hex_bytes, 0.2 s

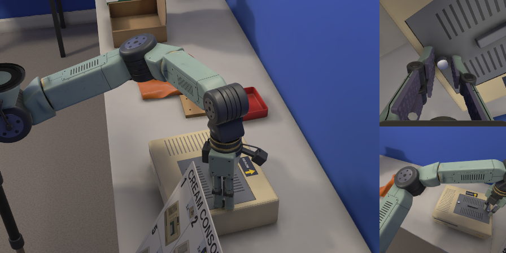R 45 827 847, 0 100 0, 27 0 96, 23. Camera 1706, -2 60 80, 100 4 0

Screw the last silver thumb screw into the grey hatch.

8067FA8048038002A8CF9
